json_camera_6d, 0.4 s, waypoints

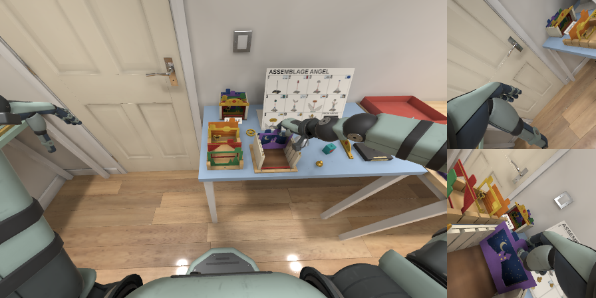R 236 -54 611, -7 44 89, -41 -83 38, 0, tips 18 53 95, 18 62 106, 3 56 106, -8 27 57. L -412 -39 386, 0 64 77, 3 77 -64, 81, tips 13 10 103, 18 -89 104, 3 -89 105, -11 -90 102. Base. Camera 1362, 0 -64 -77
{"right": {"position": [0.236, -0.054, 0.611], "rotation": [-0.907, 0.343, -0.244, -0.415, -0.828, 0.377], "gripper": 0.000, "thumb": [0.018, 0.053, 0.095], "index": [0.018, 0.062, 0.106], "middle": [0.003, 0.056, 0.106], "ring": [-0.008, 0.027, 0.057]}, "left": {"position": [-0.412, -0.039, 0.386], "rotation": [0.999, -0.026, 0.021, 0.033, 0.766, -0.642], "gripper": 0.081, "thumb": [0.013, 0.010, 0.103], "index": [0.018, -0.089, 0.104], "middle": [0.003, -0.089, 0.105], "ring": [-0.011, -0.090, 0.102]}, "base": [0.000, 0.000, 0.000]}

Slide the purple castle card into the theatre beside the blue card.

{"right": {"position": [0.235, -0.040, 0.627], "rotation": [-0.907, 0.343, -0.244, -0.414, -0.829, 0.376], "gripper": 0.000, "thumb": [0.018, 0.065, 0.085], "index": [0.017, 0.054, 0.105], "middle": [0.003, 0.051, 0.105], "ring": [-0.007, 0.027, 0.057]}, "left": {"position": [-0.413, -0.039, 0.386], "rotation": [0.999, -0.027, 0.020, 0.033, 0.767, -0.641], "gripper": 0.081, "thumb": [0.013, 0.010, 0.103], "index": [0.018, -0.089, 0.104], "middle": [0.003, -0.089, 0.105], "ring": [-0.011, -0.090, 0.102]}, "base": [0.000, 0.000, 0.000]}
